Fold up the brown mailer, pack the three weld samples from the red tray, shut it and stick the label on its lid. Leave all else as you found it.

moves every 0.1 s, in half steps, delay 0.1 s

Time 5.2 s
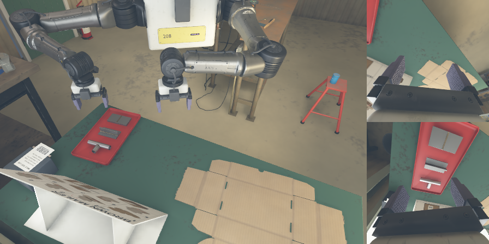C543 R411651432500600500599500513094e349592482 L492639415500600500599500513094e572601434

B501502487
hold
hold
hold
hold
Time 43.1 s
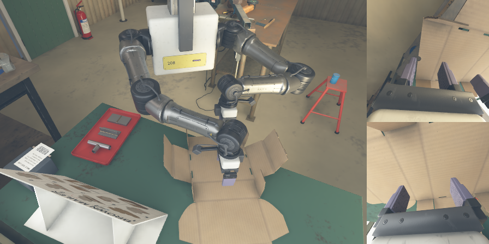C543 R538676370500600500492500600092e470627416 L543673423501600492508492401050e617636458

Re500506500 L492524503500500500500
R501500498
hold
hold
hold
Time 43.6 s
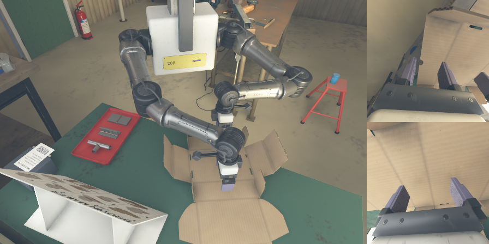C543 R538681370500600500493500600092e470630416 L541678423501600492508492401050e616640458

hold
R498500499
hold
hold
hold
R504528502 L505532498494500500500
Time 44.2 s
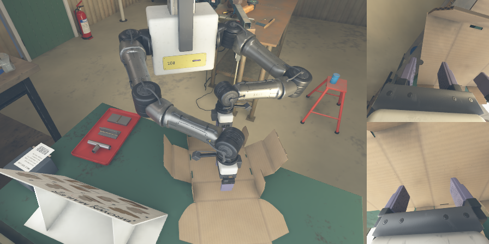C543 R537681370500600500493500600092e470630416 L541678423501600492508492401050e616640458

R508554501 L510562498487502499500
R506562507 L507562499
R502546510 L504540495496500500500
R498526504 L500518478
R498528504 L501506472
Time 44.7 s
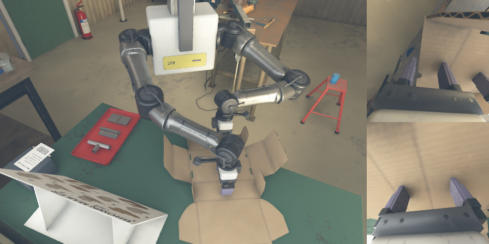C543 R539689370500600500493500600092e472635417 L542689422501599486507486401050e617646461

L501496481
R500528506 L502490484
L501472481504500500500
L501452477513498501500
L501444468519498501500
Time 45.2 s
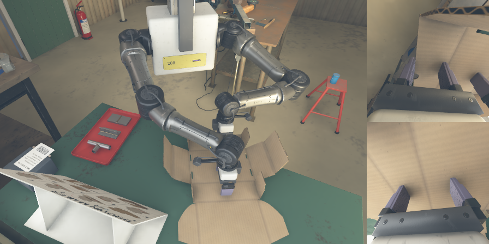C543 R538689370500600500493500600091e472635417 L543687419501600491507491401052e616645459

L501452468519498501500
L500480500502498501500
L496516540481498499500
L496544550477500499500
L500552532483500499500
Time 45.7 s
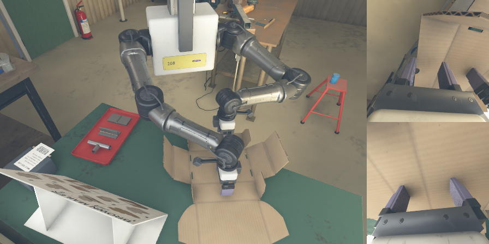C543 R538689370500600500493500600091e472635417 L542682420501600494507494400050e615642458

L500536496491500501500
L503512473
L503484471
L501464481
L503452471503498499500
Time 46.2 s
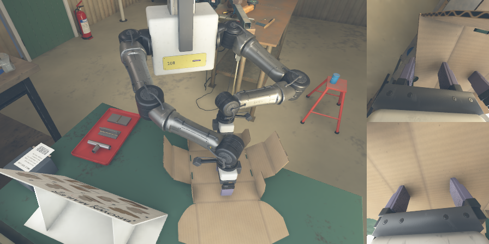C543 R538689370500600500493500600091e472635417 L543686418500599489507489401052e616645459

L503450462504498500500
L504458454504498500500e483464478
L504470450504500500460e482470480
L503484451506500500460
L503496462508498501460
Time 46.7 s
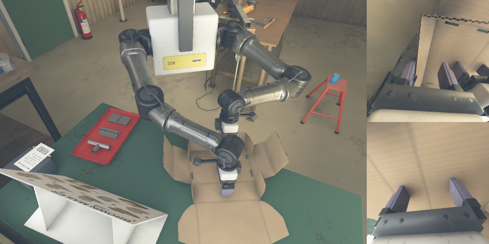C543 R538689370500600500493500600091e472635417 L543676407500600494507494400051e613637455

L501514487509498499500
L500528515507500499500
L500528530504500500460
L500516532502500501467
L500506522
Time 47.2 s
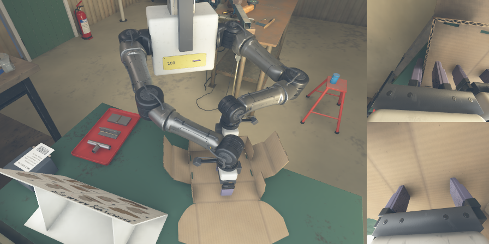C543 R538689370500600500493500600091e472635417 L543679407500600500507500400019e611639453

hold
hold
hold
hold
R498488504
R495448496500498500500 L496502509504498500500
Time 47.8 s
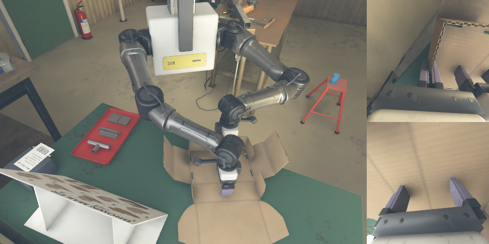C543 R538689370500600500493500600091e472635417 L543680408500600498507498400002e612640454

R475416481498496499500 L484502502504494500500
R454410465498492499500e461444484 L469502491503492499500
R439436464500492500500 L464502487502492501500
R441462471500494500500 L469502491502494501500
R446478478500494500500 L478502495502496501500
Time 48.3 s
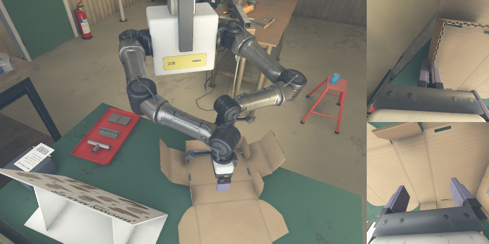C543 R531672364500600500488500599092e465625414 L539680407500600500512500401002e607640451

R450480475500494500500 L482502497500498500500
R447484471500496500500 L479502493500496500500
R443488472500496500500 L478502491502496501500
R440490473500496500500 L477502493502496501500
R440494473500494500500 L477502493500496500500
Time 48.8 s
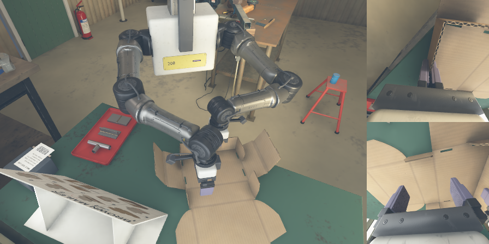C543 R516667357500600500484500599092e455623412 L533680405500600500517500401002e602640448

R428514465500492500500 L472502490500494500500
R419540462500492500500 L466502488502492501500
R442570473e474528500 L475502492
R479582493
R501558503 L501502503
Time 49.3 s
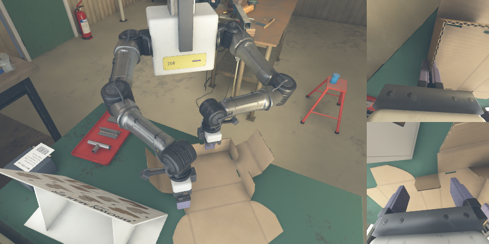C543 R499674349500600500478500598092e446627411 L526680403500600500522500403002e596640445

R505524504
hold
hold
hold
hold
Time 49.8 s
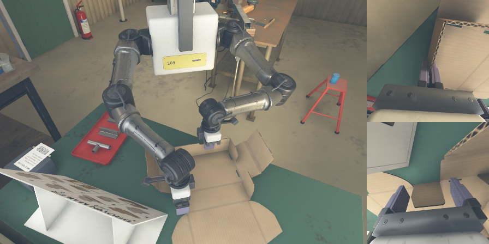C543 R499682349500600500478500598092e446630412 L526680403500600500522500402002e596640445

hold
R503500499
hold
hold
hold
R499498508 L500512500
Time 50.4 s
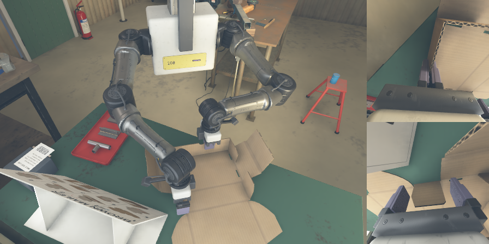C543 R499682349500600500478500598092e447630412 L526680403500600500522500402002e596640445

R495498517 L500520500
R493498521 L500524500
R494496524
R495490522
R494486524
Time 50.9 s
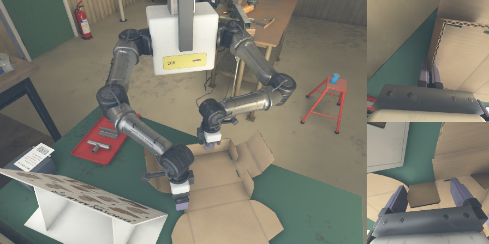C543 R499680353501600499479501598093e441630412 L526680403500600500522500402002e596641445

R494482530
R493480538
R490480546
R489482552
R488486560
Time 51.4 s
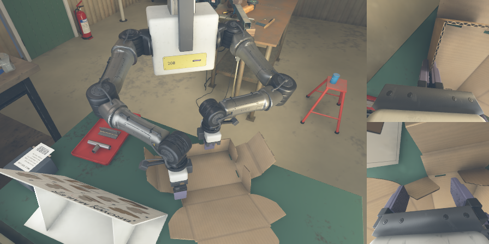C543 R497674359501600497479503598093e433628412 L526680403500600500521500402002e596641445

R486494566
R485502567e458496508
R486508564506498502492
R492514551
R495520537506500502474 L499522502
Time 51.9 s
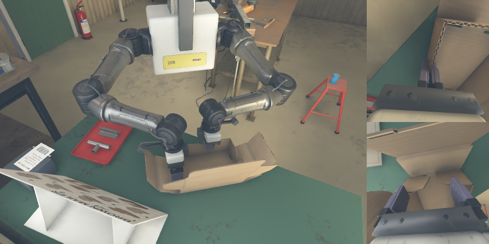C543 R494671374501600497478503598092e422626413 L526680403500600500521500402002e596640445

R500518522 L499516502
R502516512 L499508502
hold
hold
hold
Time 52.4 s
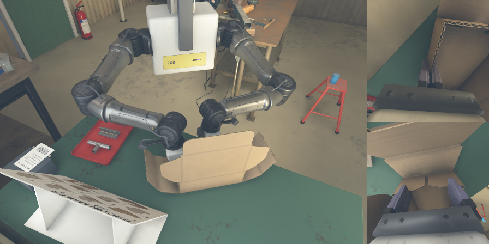C543 R494672377500600500478500598078e421627414 L526680403500600500521500402002e596640445

hold
hold
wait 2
L502504501500500500540
L502502501500500500540
R500510500500500500500 L502502501500500500540
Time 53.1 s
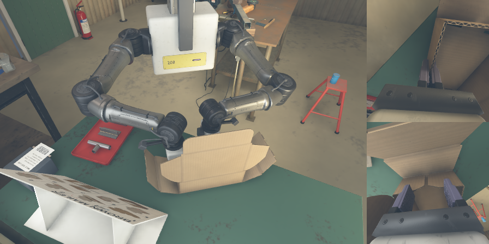C543 R494673377500600500478500598067e421627414 L526680403500600500521500402002e596640445

L502492501500500500540
L508454501500500500536
L519416501498496499500
L534414501498484499500
L546438500500470500500e531462509
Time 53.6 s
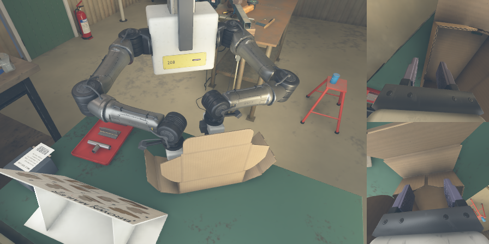C543 R494673377500600500478500598067e421627414 L529668403500600499523499403047e598636445

L551460497502464501500e538456514
L551470497502462501500e537456515
L551476497500460500500
L549480497500460500500
L549480497500460500500
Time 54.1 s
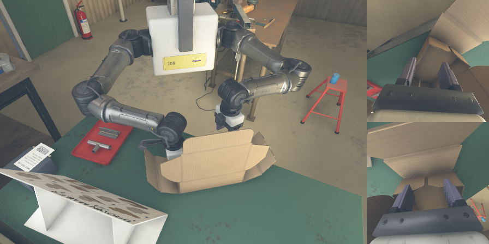C543 R494673377500600500478500598067e421628414 L542659402500600500555500416051e607626449

L551480497500460500500
L554482496500462500500
L554484496500462500500
L555490497500460500500
L555492497501460498500
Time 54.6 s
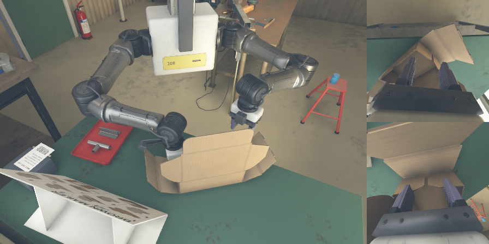C543 R494673377500600500478500598067e421628414 L556654402500600500581500441051e615624455

L557496498501462498500
L560500497500462500500
L562504498500460500500
L564506498500460500500e528498527
L564508498500460500500e529498529
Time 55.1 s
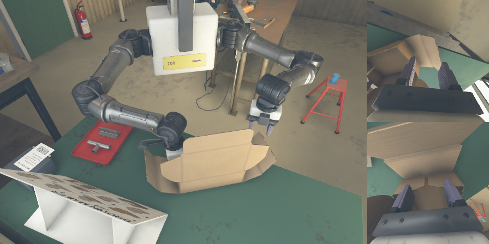C543 R494673377500600500478500598067e421628414 L572653401500600500596500474051e623624461

L564508498500462500500e527500529
L564510498500462500500e524500525
L562512496500462500500e523504527
L559530494500462500500
L550554490500468500500
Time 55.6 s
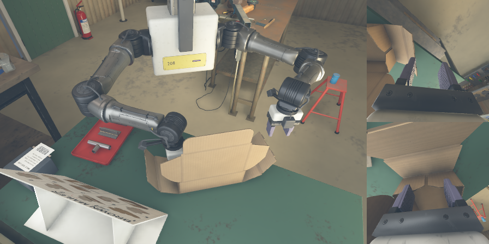C543 R494673377500600500478500598067e421628414 L588656400500600500600500509051e629624469

L529582488501480498500
L508592486
L497566492
L499526497
hold
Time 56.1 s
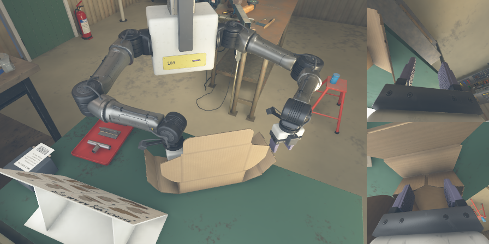C543 R494673377500600500478500598067e421627414 L593674398500600500598500521051e630632470

R500510500
L496500500
L476498496
L454498490
L444498488
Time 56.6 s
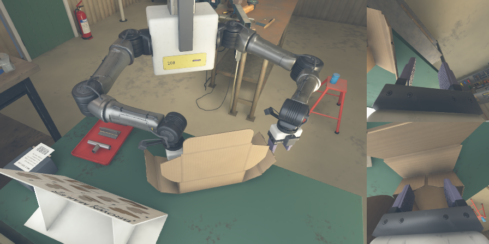C543 R494673377500600500478500598067e421627414 L590674397500600500598500521051e629633469

L443498487e472494469
L436488486
L432476487
L429470488
L430470486
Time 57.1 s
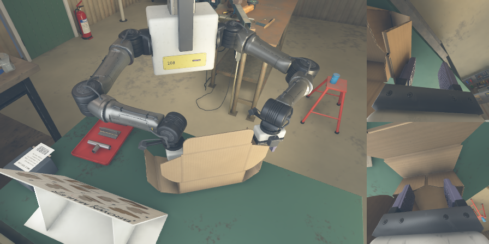C543 R494673377500600500478500598066e421627414 L574670393500600500598500521051e621632461

L427478487
L427486487
L430496486
L434504487
L446514490499500502500
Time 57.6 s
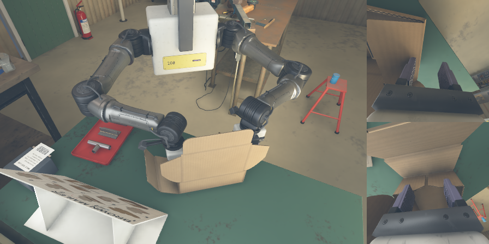C543 R494673377500600500478500598066e421627414 L555666389501600500598499521051e609630451

L455520494e472504484
L476534496
L492544499500500500495
L503550503
L506548502501500498480
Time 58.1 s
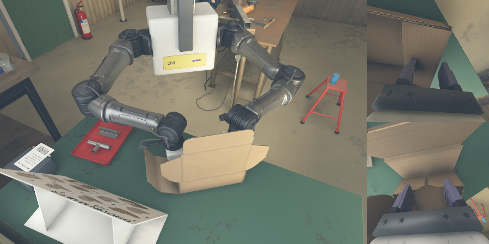C543 R494673377500600500478501598066e421627414 L548673387500600500598500521051e603633447

L511546505502500494500
L517538505503500488462
L521528507503500482500
L522518505504500480500
L517514505504500484500
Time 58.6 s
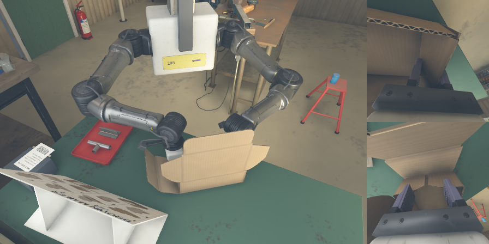C543 R494673377500600500478501598066e421627414 L550682388509600502597491521024e602637448

L509510504
hold
L506510502
L506518502
L506530502
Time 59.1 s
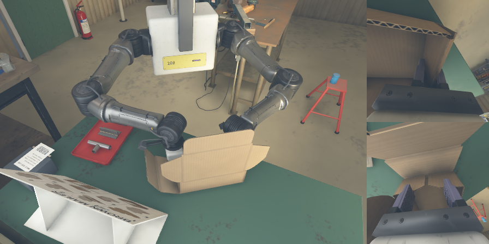C543 R494673377500600499478501598066e421627414 L552683388512599503597488521016e602636447

L505540504
L504544506
L502532505
hold
hold
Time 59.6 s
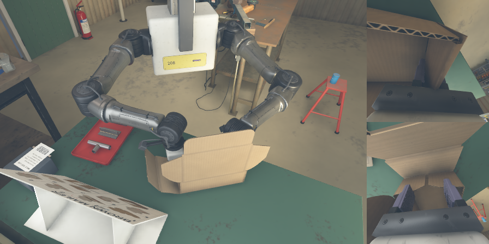C543 R494673377500600499478501598066e421627414 L553686388513599503597487521015e602638448

hold
hold
L502530505
L502534505
hold
hold
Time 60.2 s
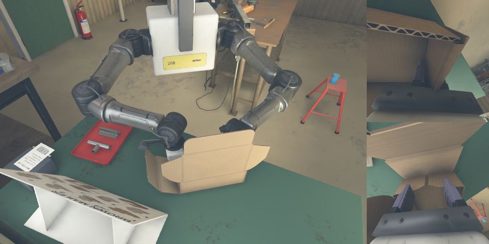C543 R494673377501600499478501598066e421627414 L553687388513599503597487521016e601638448

hold
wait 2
R491472496502508501486
R483438489502516501500
R477430488500526500500e486460503
R471452497500534500500
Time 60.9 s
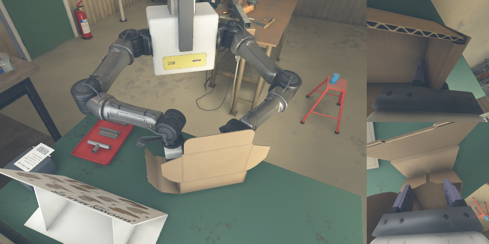C543 R493666375500600500484500599062e420625414 L553687388513599503597487521015e601638447

R470466500500538500500
R471472503502538501500
R471476503502538501500
R471480503500536500500
R470484500500536500500
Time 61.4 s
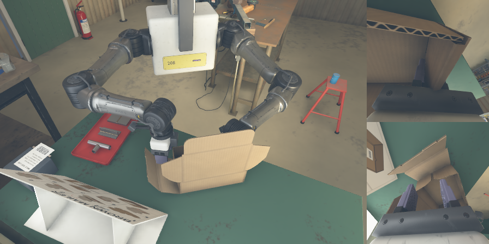C543 R485656374500600500517500599052e415619415 L553687388513599503597487521015e601638447

R468488500500538500500
R466494499500538500500
R466496499500538500500e474492511
R466500499502536501500
R464502498502536501500
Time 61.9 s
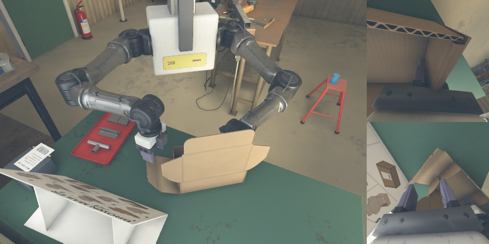C543 R477653373500600500549500587052e408618417 L553687388513599503597487521015e601638448

R464506498500538500500
R464506498500538500500
R464506498500538500500
R465506496500538500500
R465506496500536500500
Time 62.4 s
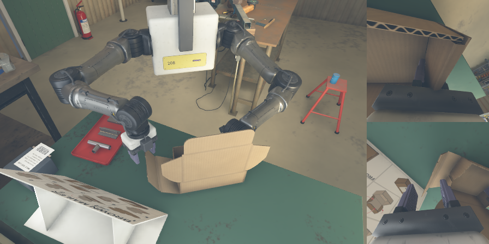C543 R468654372500600500576500565052e402618420 L553687388513599503597487521015e601638448

R464508498500536500500
R462510497500538500500
R465516496502538501500e480502511
R467534495502536501500e483510510
R474554494500532500500e486516507
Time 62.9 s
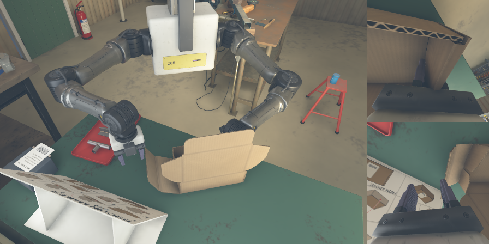C543 R459656370500600500593500536052e397620423 L553687388513599503597487521015e601638448

R487580490500520500500
R506588492
R542562503
R572522515
R581488519
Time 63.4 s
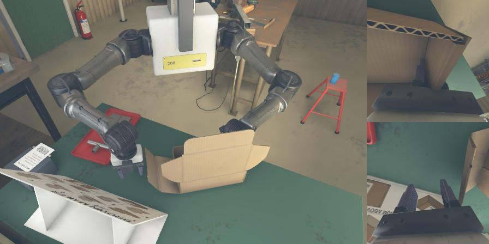C543 R459674368500600500598500521052e398627422 L553687388513599503597487521015e601639447

R575476518
R571468517
R571470517e547484481
R571478517e549482481
R571488517
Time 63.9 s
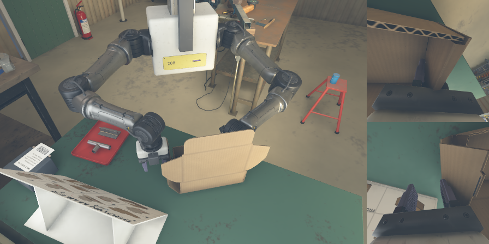C543 R479668372500600500598500521052e410625417 L553687388513599503597487521015e601639447

R568496518
R565504516
R555514514
R543522511
R522534509 L501530507501500498500
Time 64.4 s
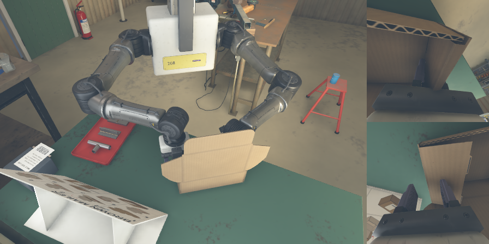C543 R497667376500600500598500521052e423624413 L553687388513599503597487521015e601639448

R508544506500500500494
R498550504
R492552503500500500480
R487546501500500506500
R480540500497500512461e502506501
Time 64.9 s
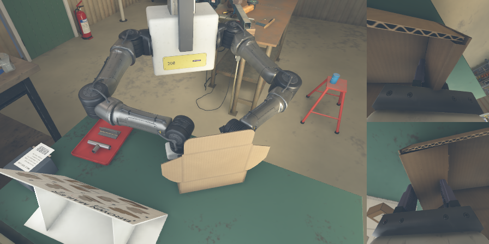C543 R500677377500600500598500521052e426630413 L553687388513599503597487521015e602639448

R477528499497500518500e504496500
R470520498496502520500e505492498
R475512498498502516500
R485506500499500508500
R490504502
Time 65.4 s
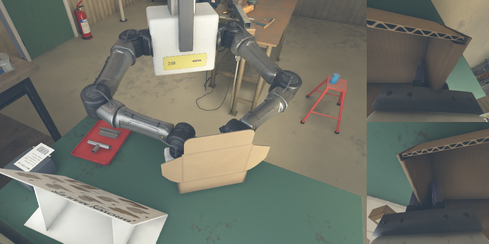C543 R496683376489599498597512521018e427630413 L553687388513599503597487521015e601639447

R490506502
R490516502
R488526502
R490538502
R490540504
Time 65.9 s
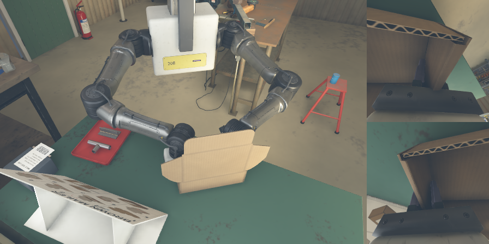C543 R495684376489599497597512521016e427631413 L553687388513599503597487521015e601639448

R490532504
hold
hold
hold
R491526505
